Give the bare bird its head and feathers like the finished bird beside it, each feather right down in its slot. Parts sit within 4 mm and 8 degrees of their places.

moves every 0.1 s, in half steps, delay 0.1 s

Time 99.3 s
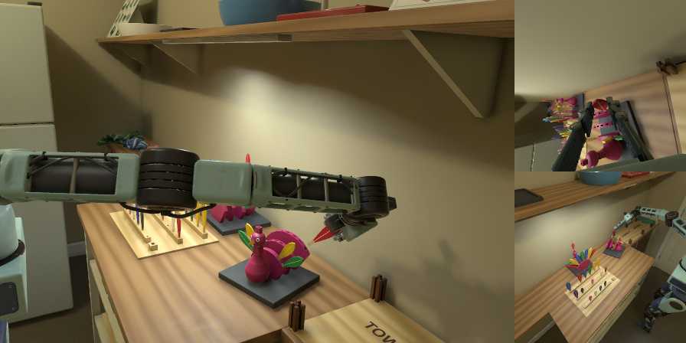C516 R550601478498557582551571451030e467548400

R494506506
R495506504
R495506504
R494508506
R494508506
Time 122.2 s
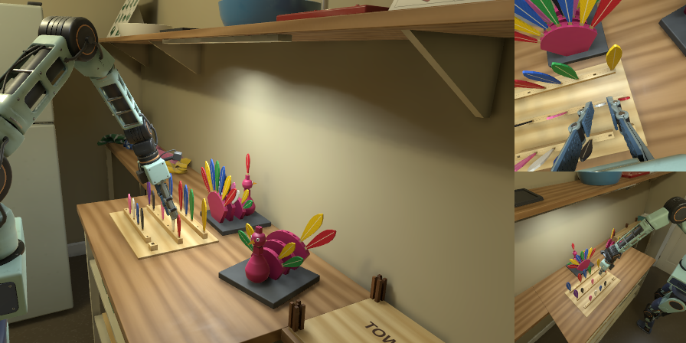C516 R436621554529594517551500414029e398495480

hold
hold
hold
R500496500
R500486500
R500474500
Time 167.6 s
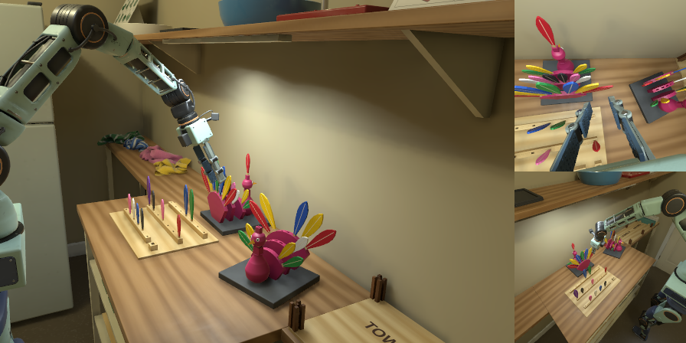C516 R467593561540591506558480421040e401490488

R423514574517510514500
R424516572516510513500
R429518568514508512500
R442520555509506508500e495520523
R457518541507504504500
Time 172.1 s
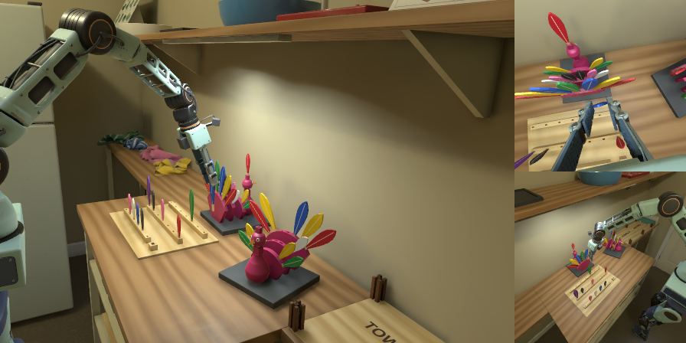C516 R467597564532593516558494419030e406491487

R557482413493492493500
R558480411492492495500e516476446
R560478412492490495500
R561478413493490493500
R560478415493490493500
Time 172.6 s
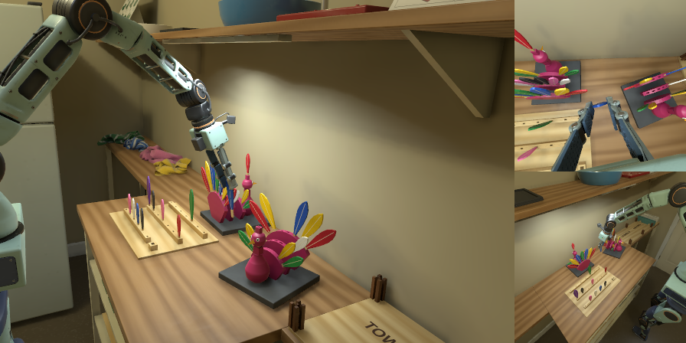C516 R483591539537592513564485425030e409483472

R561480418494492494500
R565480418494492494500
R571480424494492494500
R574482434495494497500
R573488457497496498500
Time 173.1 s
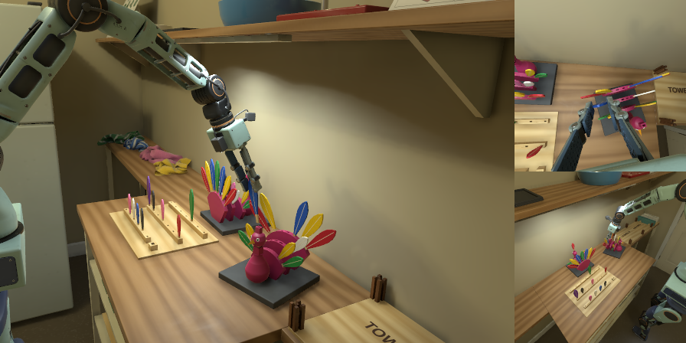C516 R502585516541591511569477432030e414481458

R563496481498498496500
R543500500
R526502508
R516502508
R508504505
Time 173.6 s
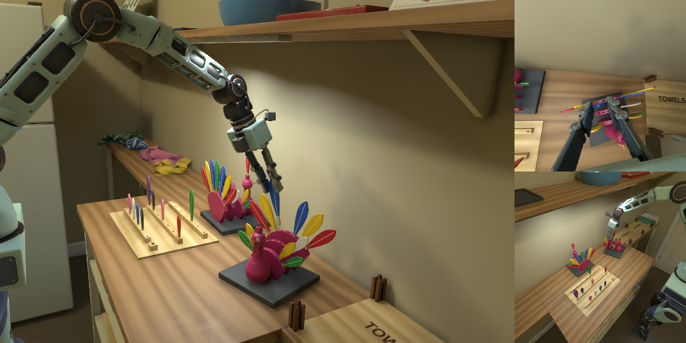C516 R513585514542590510570475433030e420485459

hold
hold
R500500500
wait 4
R500502500501500503500
R499504497499500504500
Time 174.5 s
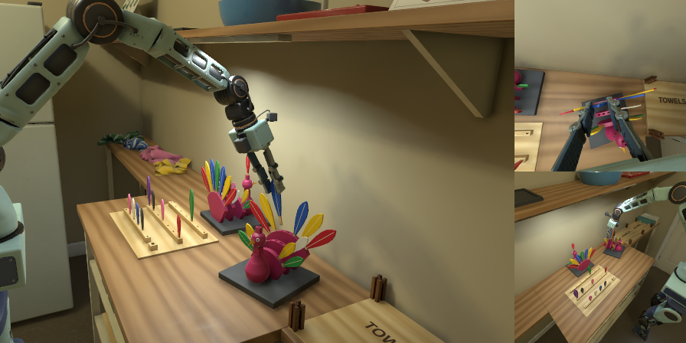C516 R514585514542590510570475433030e421486459

R501506496
R502508497
R503510499
R503512499
R503510499
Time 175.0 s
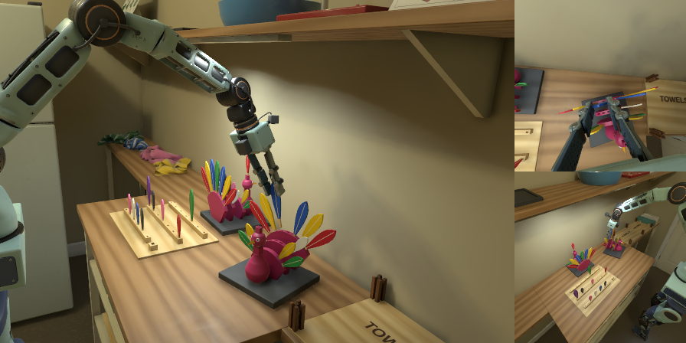C516 R514587514540591510570476433030e422487459

R501510498
R502510497
R502510497
R501510498
R501512498
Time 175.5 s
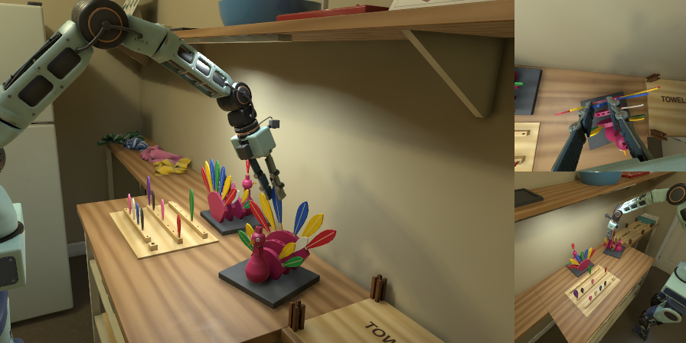C516 R515590513540591510570476433030e423488459

R501512498
R503512499
R503510499
R501510498
R500508500
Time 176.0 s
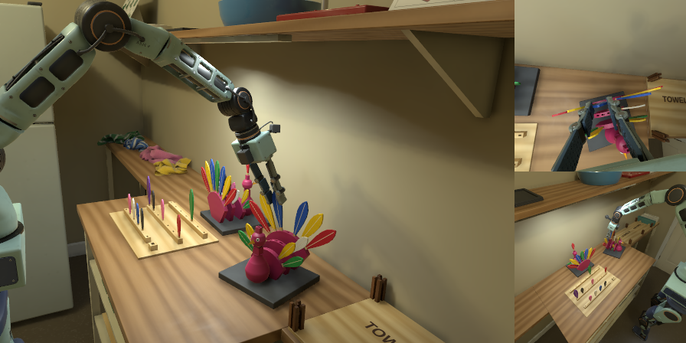C516 R515593513540591510570476433030e424489460

R500504500
R500504500
hold
hold
R500500500
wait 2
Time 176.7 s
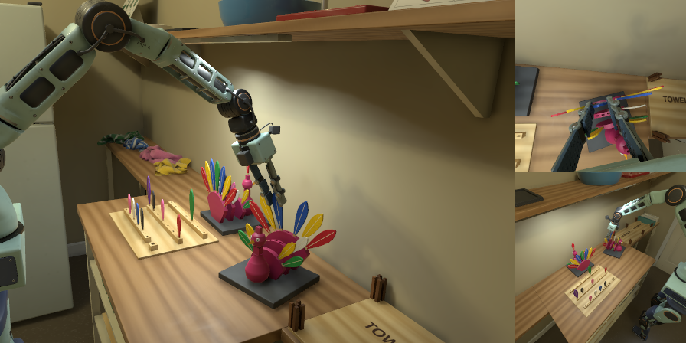C516 R515593513541591510570476433030e424489460

hold
R500500500500500500510
R500500500500500500505
hold
hold
R500498500
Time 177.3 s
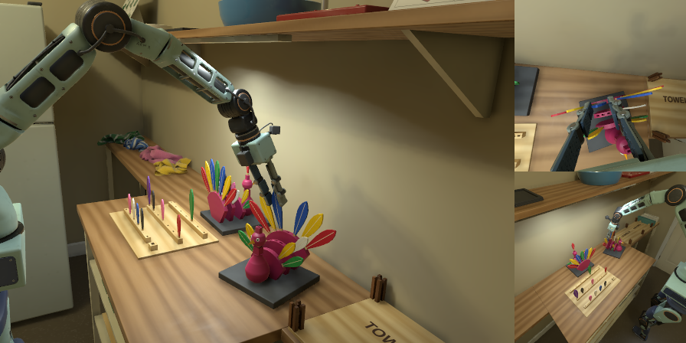C516 R515593513541591510570476433036e424489460

R498490503
R494478506
R493464507
R483458511499500502503
R461462520
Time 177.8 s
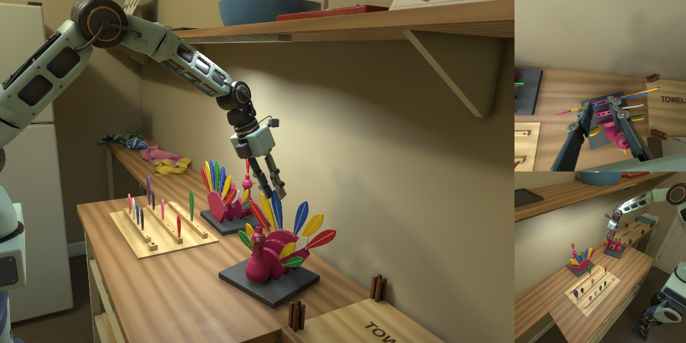C516 R514588514541591510570476433036e422487459

R439472534500502500500
R428490551502504501500
R426504566504506505500
R424508572506508506500
R424506572507510507500
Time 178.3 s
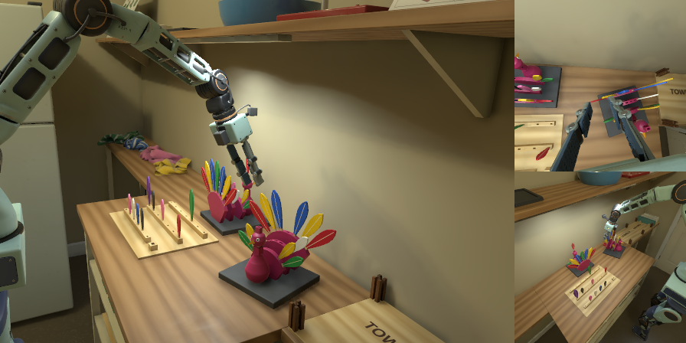C516 R495584529539592511568480429039e412482465

R424506572507510507500
R424506572507510507500
R425506571507512507500
R424506572509512508500
R424506572509510508500
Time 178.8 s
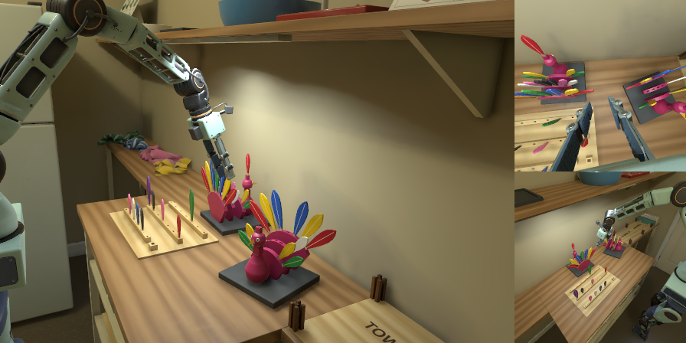C516 R474585549534593514561490421039e405482474

R425508571507510507500
R422508571507510507500
R425514571506508506500
R433534562506508506500
R446550550506506506500
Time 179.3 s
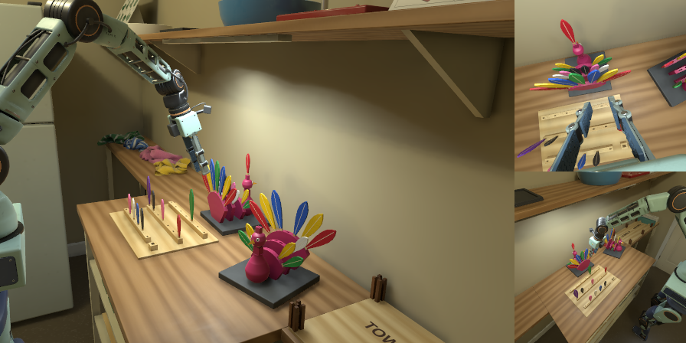C516 R456588567530594516554497416039e401485482

R462550537505504503500e499524531
R472540525e500518522
R480530516502502501500
R489518510
R494510506
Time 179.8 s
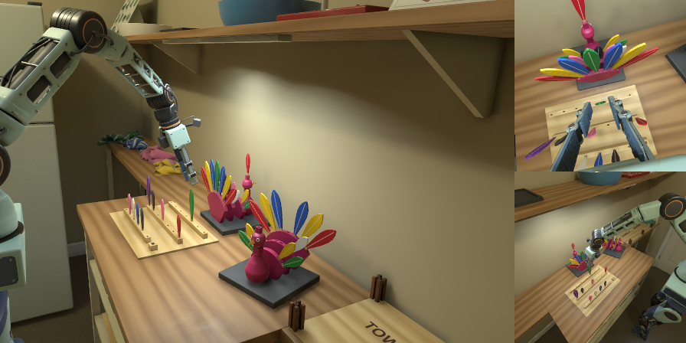C516 R448599575529594518551500414039e399490490

R497504505
R499502502
hold
hold
hold
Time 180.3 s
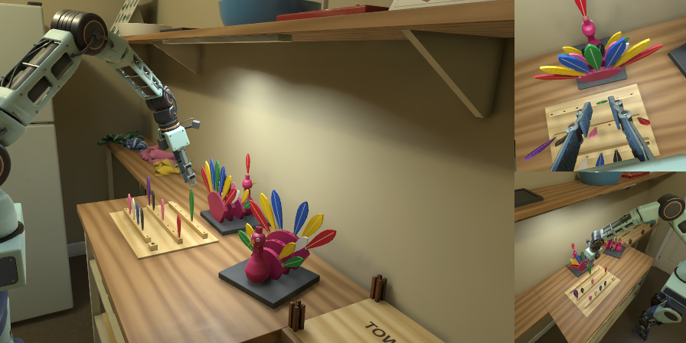C516 R447600575529594518551501414039e399491491

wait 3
R502522501
R503544502
R502556504
R499552502
R498540499
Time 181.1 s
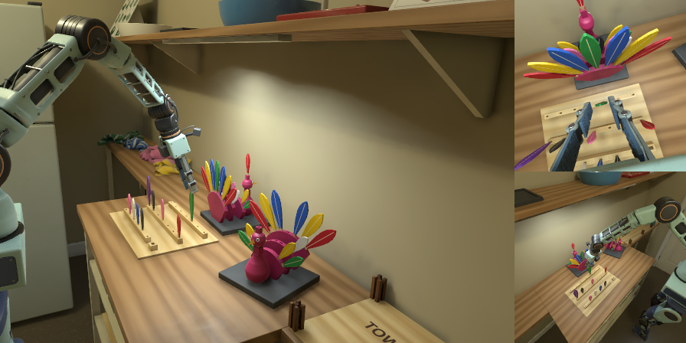C516 R448608576529594518551500414039e400495494

R501524498
R500512500
hold
hold
R500498500500500500461
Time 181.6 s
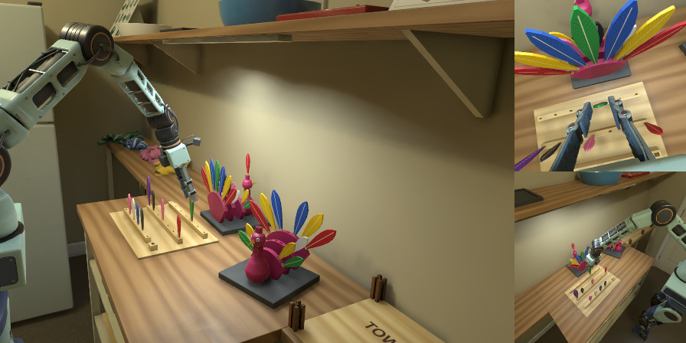C516 R448614576529594518551501414039e401497497

hold
hold
hold
hold
R500492500
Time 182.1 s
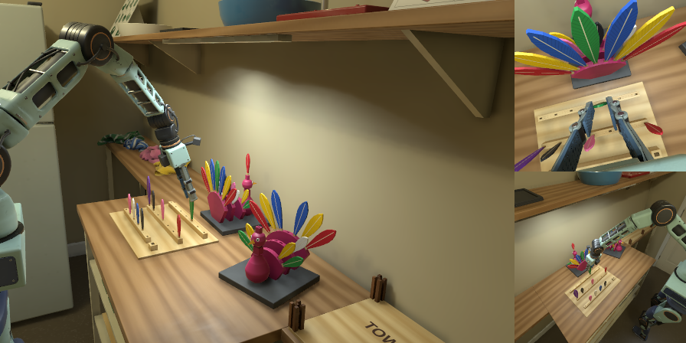C516 R448614576529594518551501414030e401497497

R500482500
R500470500
R503460495
R522452474
R544450450
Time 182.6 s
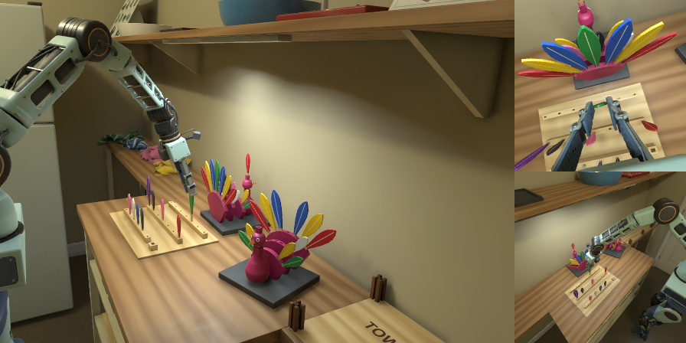C516 R448608576529594518552501414030e400494494

R561452432500496500500
R566458428498494499500
R567460427498492499500
R568460425499492502500
R570462422500492500500
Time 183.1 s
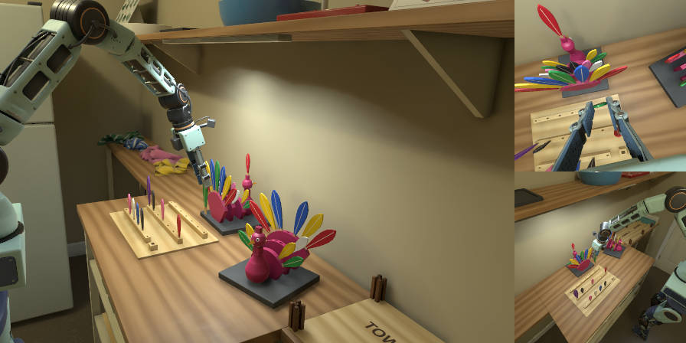C516 R463596558529594519555500416030e405485479

R568466425500490500500
R567466427500490500500
R569464423500490500500
R572466423500490500500
R570468426500490500500e529500445
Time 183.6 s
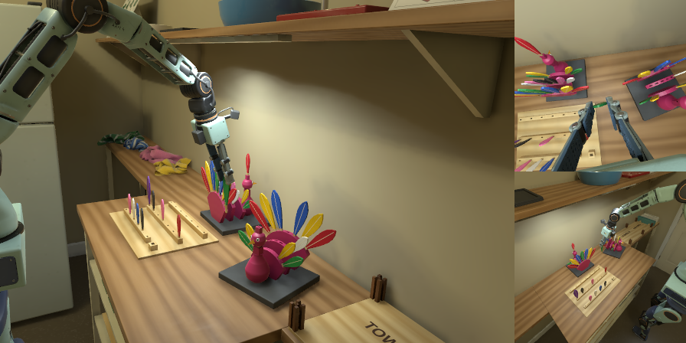C516 R481586537527594522562500422030e411480463

R573470426498492499500
R574472427500492500500
R575476429500492500500
R580482428500492500500
R585494436500494500500
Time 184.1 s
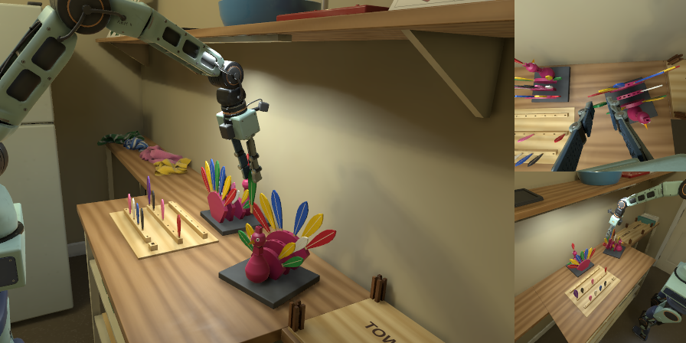C516 R501578516525594523569500427030e418481449

R588506443500494500500
R575520463
R557526482499498497500
R535522501
R520514513
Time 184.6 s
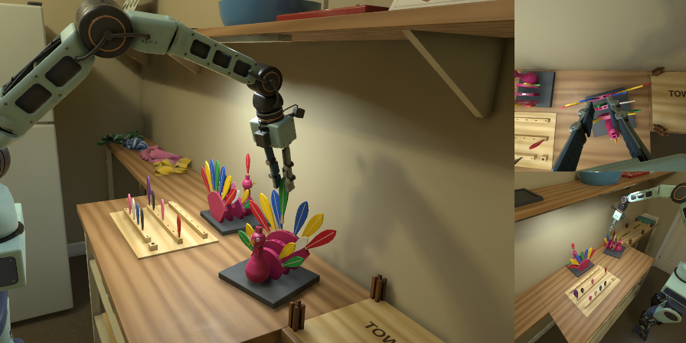C516 R521580503523594525572501431030e431491444

R511506512
R506504509
hold
hold
hold
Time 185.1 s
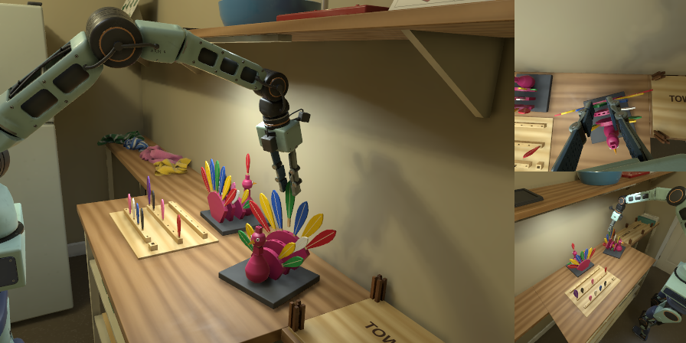C516 R524582505524594524572500431030e433495447

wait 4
R500502500
R500504500501500503500
R501508498
R501510498
R500510500
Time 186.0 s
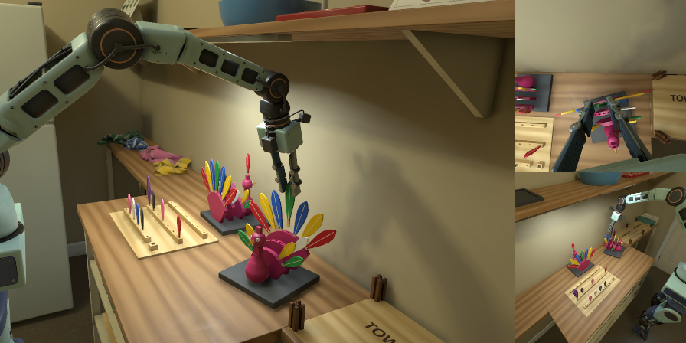C516 R524583505523594525572501431030e434495446

R500510500
R500512500
R500512500
R500512500
R500512500
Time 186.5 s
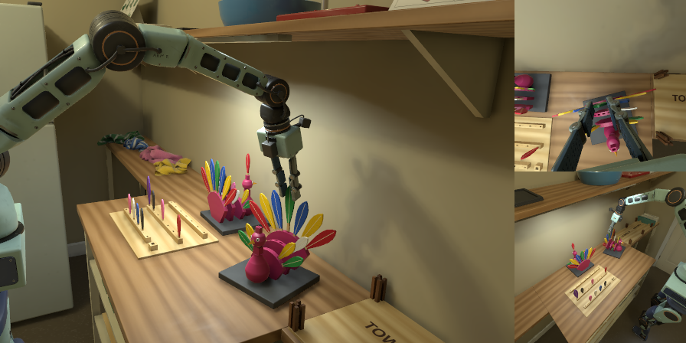C516 R524586505523594525572501431030e435496447

R500512500
R500510500
R500510500
R500512500
R500512500
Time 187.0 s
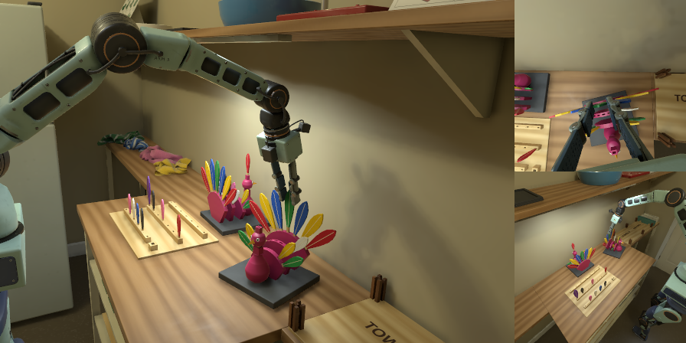C516 R524590505523594525572501431030e436497447

R500510500
R500508500
hold
hold
R498504499499502502510
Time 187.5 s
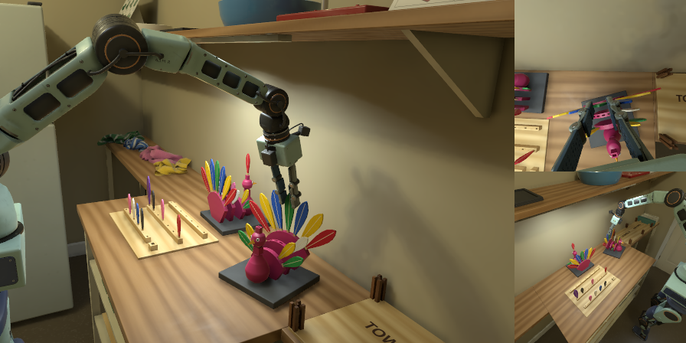C516 R524591505523594525572501431030e436497447

R498504499499502502506
hold
hold
R500494500
R500486500
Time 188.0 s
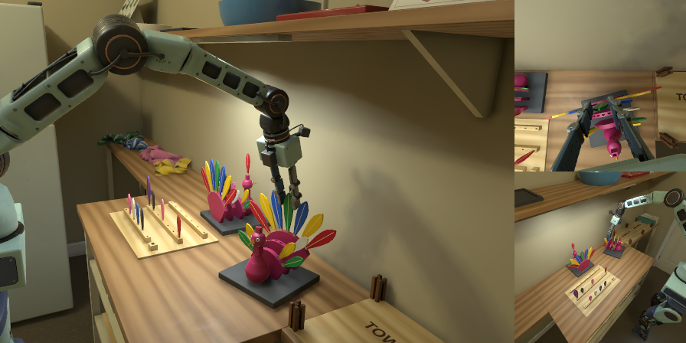C516 R524592505523594524572501430036e436498447

R500474500
R500462500
R484454502500500500497
R451454502
R425466513
